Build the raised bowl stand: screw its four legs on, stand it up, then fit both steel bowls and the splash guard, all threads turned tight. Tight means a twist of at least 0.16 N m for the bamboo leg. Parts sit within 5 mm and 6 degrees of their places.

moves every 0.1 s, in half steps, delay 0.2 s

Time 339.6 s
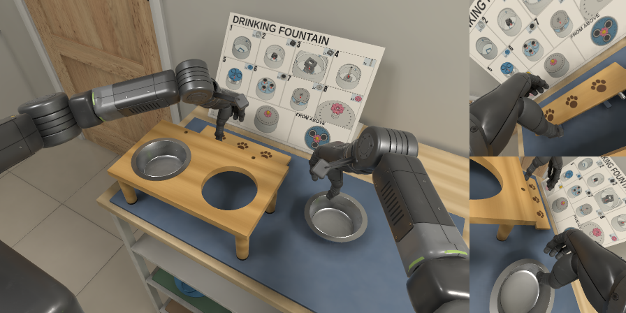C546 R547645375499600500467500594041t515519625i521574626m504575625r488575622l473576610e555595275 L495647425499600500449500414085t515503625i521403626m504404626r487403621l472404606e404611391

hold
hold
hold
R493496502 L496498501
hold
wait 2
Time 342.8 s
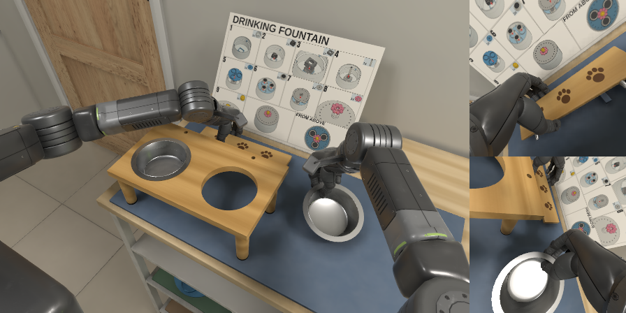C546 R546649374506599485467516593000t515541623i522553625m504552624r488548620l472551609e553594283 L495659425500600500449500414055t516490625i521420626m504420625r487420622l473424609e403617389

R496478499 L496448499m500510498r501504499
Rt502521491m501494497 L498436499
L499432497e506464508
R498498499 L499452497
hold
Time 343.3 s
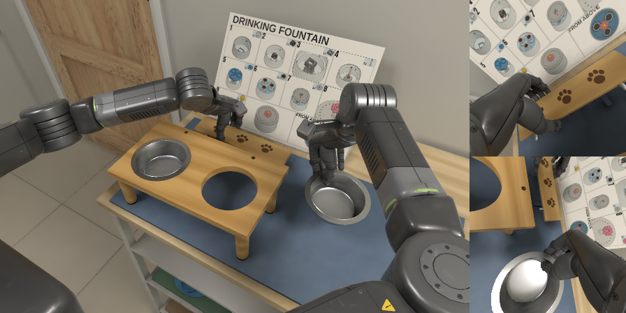C546 R546640374510595471468530590000t515541623i522553625m504552624r488548621l473550609e550587290 L494650426500600500449500414054t516490625i521421626m504421625r488421621l473426609e404613391

hold
hold
R472462501 L489456503508500494500
R446428503 L477416507516500491500
R427410505 L465394511519500487500
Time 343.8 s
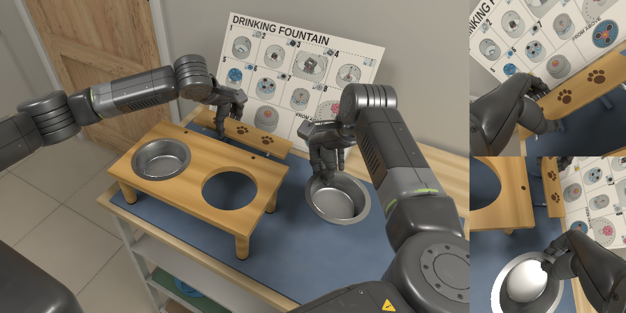C546 R546640375510595471468530590000t515541623i522553625m504552624r488548621l473550609e550587290 L494645425500600500449500414054t516490625i521421626m504421625r488421621l473426609e404610391

R420416505 L456402511519500487500e454470518
R413432507 L448418510522500486500e441478518
R404448508t502520491m500493496r500499499 L440440509526500485500
R394472507e480476534 L437464506528500484500
R388486507e477480537 L435478504529500482500
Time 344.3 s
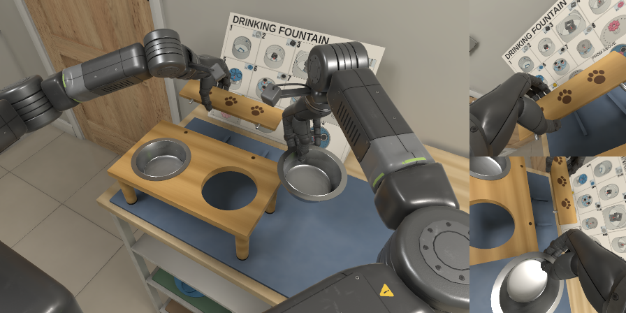C546 R529621376510595472468530590000t515541623i522553625m504552624r488548621l473550609e548579294 L486622428510598517450520416054t516490625i521421626m504421625r488421621l473426609e393603396

R388496507e473486542 L432488503530500480500
R392496508e471488543 L425490503532500481500
R408506505e472492541 L422498501532500481500
R429512504 L419500503532500481500t500472495r500503500
R461510502 L419498503532500481500
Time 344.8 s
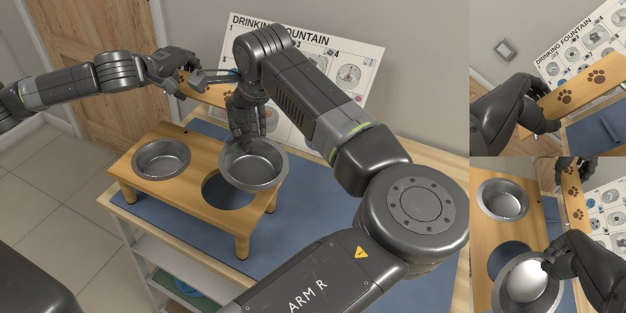C546 R501618378510595472468530590000t515540623i522553625m503552623r488547620l473550609e542574303 L470616431525587542456549425054t516490625i521421626m504421625r488421621l473426609e370608396

R488504498500500500500 L422498501532500481500
L422498501532498481500
R501496496 L423498502532498481500e411502456
L423498504534500482500
Rt501520491m501493495 L427498503531500483500
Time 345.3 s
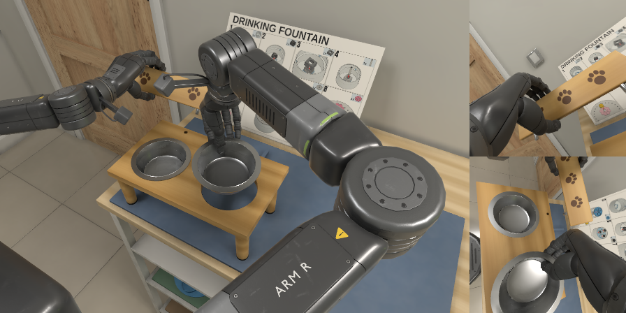C546 R491620379511595471468531590000t515540623i522553625m503552623r488547620l473550609e539573307 L449616433538566564467575443054t515490625i521421626m504421625r488421622l473426609e343614386

L453498501518500489500
hold
L503496499503500499500
hold
hold
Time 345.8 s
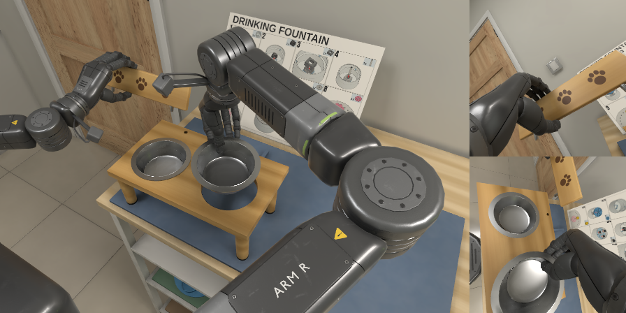C546 R491619379511595471468530590000t515540623i522553625m504552623r488547620l473550609e539573308 L435615434545547576476588459054t515491625i521421626m504421625r488421622l473426609e329613378

hold
hold
R501498496 L501496496
R504498495 L502496494
hold
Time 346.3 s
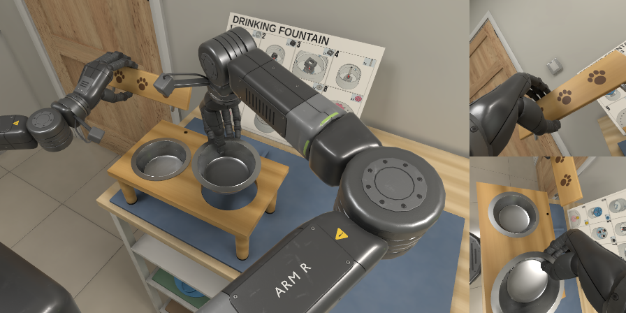C546 R491620379511595471468530590000t515540623i522553625m504552623r488547620l473550609e539573308 L435615434545547576476588460054t515491625i521421626m504421625r488421622l473426609e329613378

Rt500519492
hold
hold
R501522498
R501546498498500499500
R503554497
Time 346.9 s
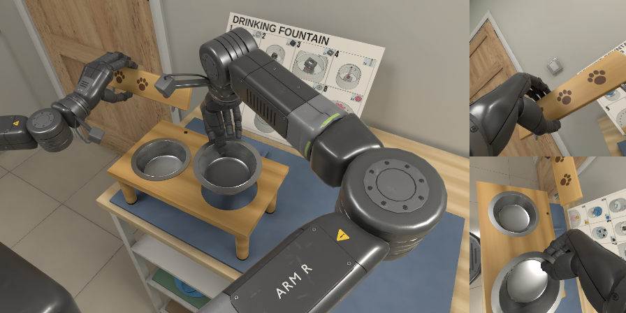C546 R492620379511595472468530590000t515540624i522552625m504551623r488547620l473550609e539574307 L435615434545547576476588460054t515491625i521421626m504421625r488421622l473426609e329613378

R501544496 Lt502472495i500514497m500509498r500503500
R501532496
R499520497t500515494i499492497m501494497
Rt500505498i499497499m500498499
R500500500t500499500i500501500m500501500r500501500l500501500
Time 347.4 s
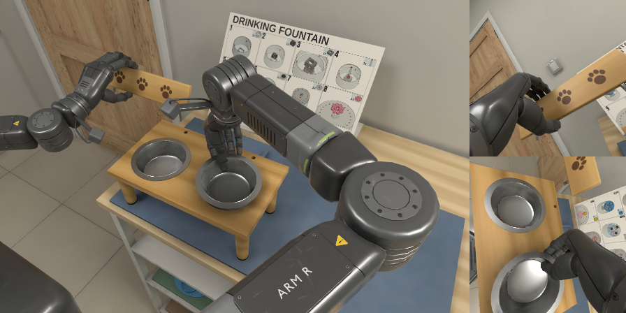C546 R492632379511595470468531589000t515540624i522552625m504551623r488547620l473550609e540580308 L435615434545547576476588460054t515491624i522421625m504421625r487421622l473426609e329613378

R500496500t500499500r500502500l500502500
R500496500t500499500i500502500m500502500r500503500l500503500
R499494502t500499499i500503500m500503500r500503500l500503500
Rt500495500i500508501m500507501r500508501l500506500
R500496500t500488500i500515501m500513502r500513501l500516500
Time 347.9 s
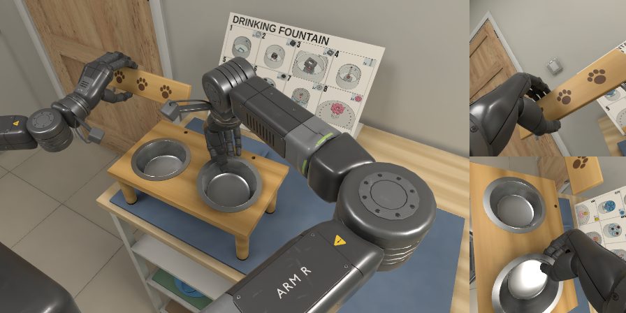C546 R492632380511595470468531589002t515537624i522553624m504553623r488549620l473553609e540580308 L435615434545547576476588460054t515491624i522421625m504421625r487421622l473426609e329613378

R500496500t500484500i500518500m500517502r500520501l499516501 Lt503472496r500504499
R500496500t500487500i500520500m500514501r500514501l500516500
R500498500i499519500m500509501r500511501l500510500
R500500500i499515500m501506501r500506500
R499500502i499512501m501505501
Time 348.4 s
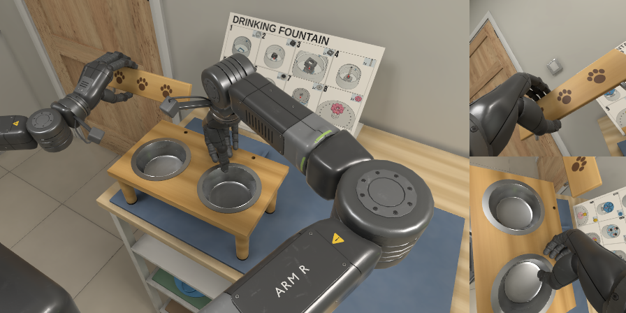C546 R491631380511595471468531589035t515521624i521571624m504571624r488570621l472573609e539580309 L435615434545547576476589460054t516491624i522421625m504422625r487422621l473426609e329613378

R499502502500500500500
R500498500i500508502e497494503
R501480498i500507502e498484499
R501458498500502500500i500505501m500499500e496476501
R501442503497514501500i501496500m499498500e490468505
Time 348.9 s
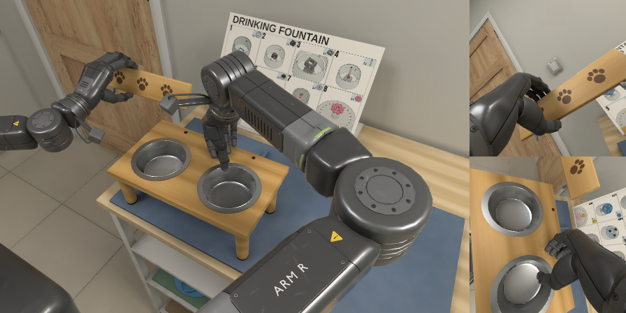C546 R491630381511595471468531590045t515519624i520580625m505577625r488575621l472576609e539579309 L435615434545547576476588460054t516491624i522421625m504422625r487422621l473426609e329613378

R502438507493526502500i501492500
R501440509492534504500i500492500
R501442511492534504500i500495500m500499500
R503442511492534504500
R503444511492534504500 Lt500472495m501508499
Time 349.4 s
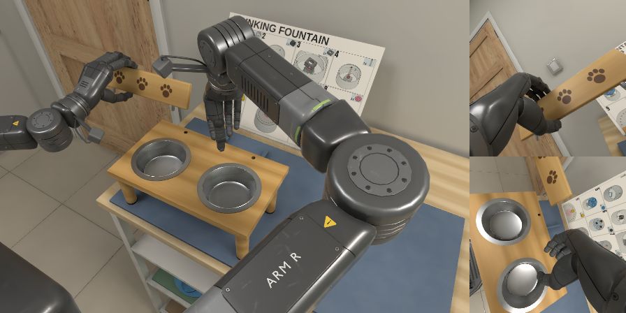C546 R491616383503594466485534593042t515519624i521575626m504575625r488575621l472577609e536572311 L435615434545547576476589460054t516491624i522421625m504422625r487422621l473426609e329613378

R502452513493534502500
R503460518491534501500
R501470528491534503500
R501472540492534504500
R501482549493534502500e446486541
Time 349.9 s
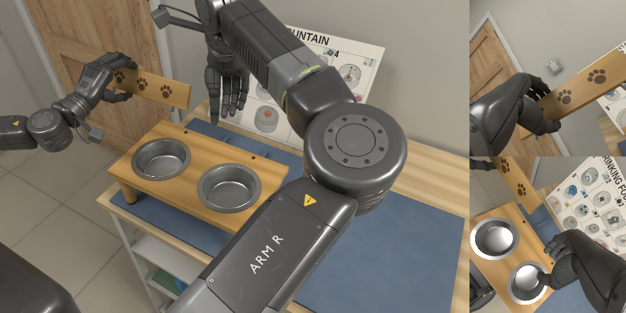C546 R491604387488591460512541590041t515519624i521574626m504574625r488575621l472577609e530565315 L435615434545547576476588460054t515491624i522422625m504421626r487422621l473426609e329613378

R501492549493532502500e445490539 L506496494
R500496532496520501500 L529494470500502500500
L557494443501504498500
R501498496502500501500 L575494426503506499500
R502498494 L578496423e572544524
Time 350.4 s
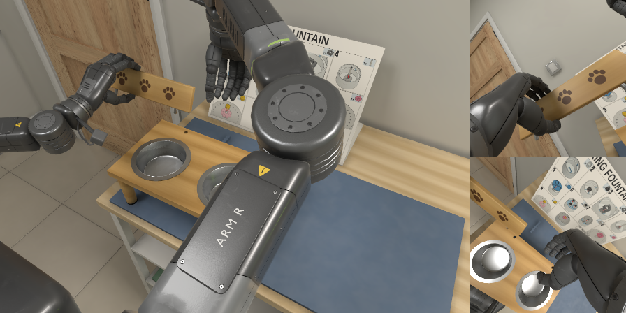C546 R490601398477588459532547582041t515519624i521574626m504574625r488575621l472577609e518562324 L439615431546547576476588460054t515491624i522422625m504421626r487421621l473426609e331614378

L578496423502506501500e581542523
L576494424503506499500e585544518
L575496426501506498500e589546511
L575494426501506498500e593540506
L567496432e586534501
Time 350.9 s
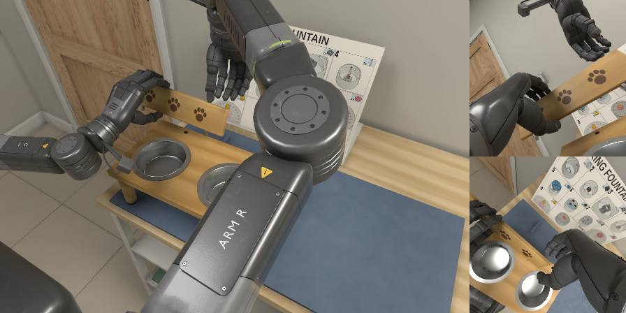C546 R490601398476588459532547582041t515519624i521574626m504574625r488575621l472577609e518562324 L459614412550545574475589463054t515491624i522422625m504421626r487421621l473426609e350626384

L555496442502504501500t502472496r500503500e573526497
L532496466e543514497
L513496487
hold
hold
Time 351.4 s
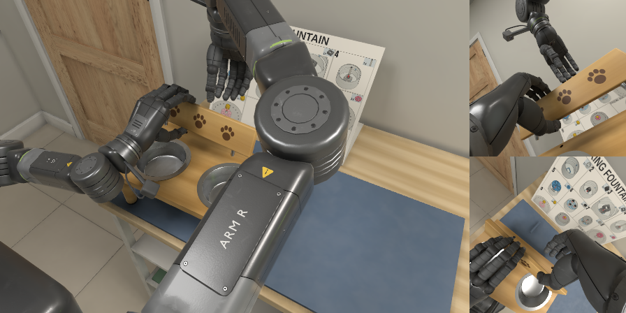C546 R490601398476588459532547583041t515519624i521574626m504574625r488575621l472577609e518562324 L473614398552544573474590464054t515491624i522422625m504421626r487421622l473426609e370634384

hold
hold
R493522483503506497500
R484546467506512496500t500502501i500497500m500497500r500498500l500497500
R484552465t500504501i500495500m500495500r500495500l500495500
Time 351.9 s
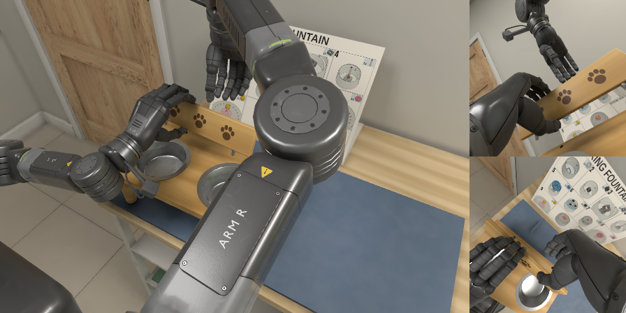C546 R490601398476588460532546583041t515519624i521574626m504574625r488575621l472577609e518562324 L473614399552544573474590464055t515491624i522422625m504421626r487421622l473426609e370634384

R489538475502504501500t500504500i500495500m500495500l500495500
R494520487t500506500i500494500m500495500r500495500l500495500
R497506495t500506500i500494500m500495500r500496500l500495500
Ri500494500m500495500r500496500l501495500
Rt500505500i500494500m500495500r500496500l501494500
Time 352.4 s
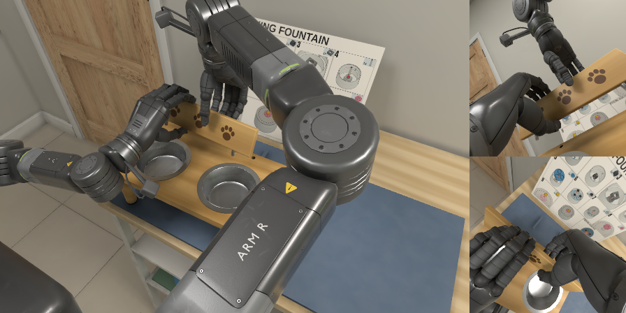C546 R487611392476590463537544582028t515525625i521567626m504568625r488569621l472570609e525565320 L473614399552544573474590464055t515491624i522422625m504421626r487421622l473426609e370634384

Rt500505500i500494500m500495500r500496500l500495500 Lt503471496m499508499
Rt500505500i500494500m500495500r500496500l500495500
Rt500506500i500494500m500495500r500496500l500495500
Rt500506500i500500499m500495500r500496500l500495500
Rt500501499m500494500r500496500l500495500
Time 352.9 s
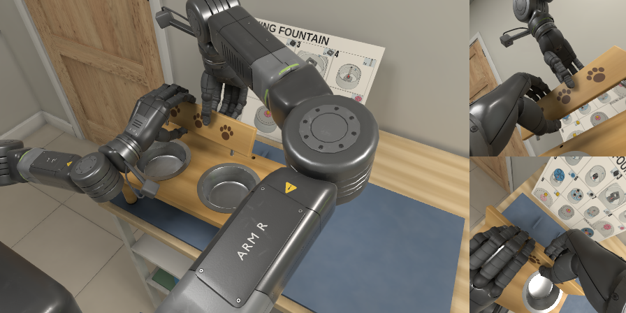C546 R487611393476590463537544582013t515532625i521559626m504560625r488563621l472562609e525565320 L473614399552544573474590464054t516491624i522421625m503421626r487422622l473426609e370634384

Rt500500499i500500499m500494500r500496500l500495500
Rt501509498i500494499m500498499r500492500l500496500
Rt502524492i499488497m501497497
Rt504534485i499483493m501494495r500495500
Rt504535484i499480492m501491495r500496498
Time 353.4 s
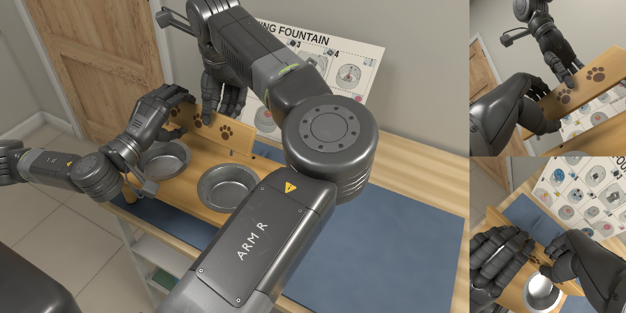C546 R487611393476590463537544582008t515534625i521558626m504556626r488555622l472554609e525565320 L473614399552544573474590464054t516491624i522421625m503421626r487422622l473426609e370634384

Rt504533484m500490495r501494497
Rt503533484 L501498496501500498500
Ri495480491r501496498 L501498496t501472495r501504499
Rm501492496
Lt501478498i499510499m501506499r500503500
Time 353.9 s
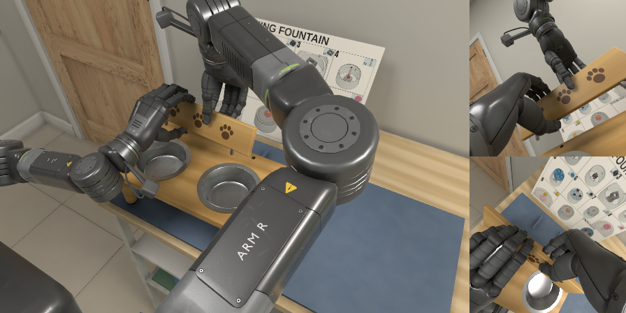C546 R487611393476590463538544582006t517536625i526558626m503555625r488553621l472554609e525565319 L473614399552544573474590464054t515491624i521421625m503421626r487422622l473426609e370634384

Lt500493500i500503500m500502500r500501500
L499496496t500501500i500499500m500499500r500499500l500499500
L500496494t500501500m500499500r500498500l500498500
Lt501501500i500498500m500498500r500498500l500497500
L499496496t501501500i500497500m500497500r500497500l500497500
L496496494t501504500i500494500m500493500r500493500l500493500
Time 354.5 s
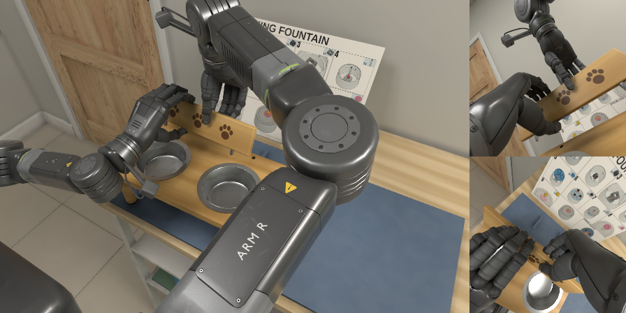C546 R487611393476590463537544582006t517536625i524558626m504555625r488553621l472554609e525565320 L473614398552544573474590464059t515494624i521420625m503420626r487420622l473424610e370634384

Rt500533484i495479490 L493492489t500509500i500489500m500488500r500488500l500484498
L487488483497500501500t500509500i500489500m500488499r500488500l500484497
L474480477487500508500t500503500m501493499
R501498498503500499500l501498499 L461474477476500515500t500499500
R506502500515496494500 L460476487474502521500e492462523
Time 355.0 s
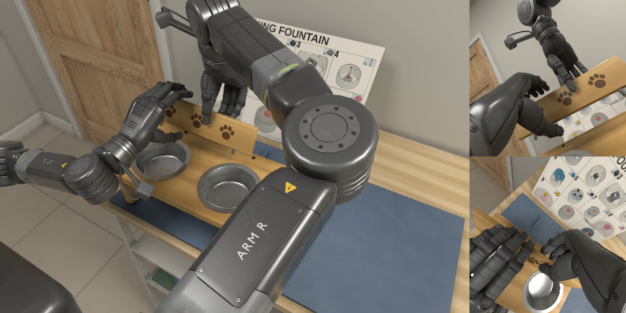C546 R487611393476590463537544582006t517534625i529555625m504555625r488554622l472554609e525565320 L471612396552546572474589463081t515503624i521407625m503407626r487407622l472407607e370635384

R513506500527494490500 L465486499475506525500l500499500
R515508499531492489500i491481490l502499500 L465492509476506528500
R515510499531490489500 L461494515476506528500
R515510499532492487500 L458496520476508528500
R515510501534492488500t504535484i500482493l499500500e530500466 L454496523476508528500e471472505
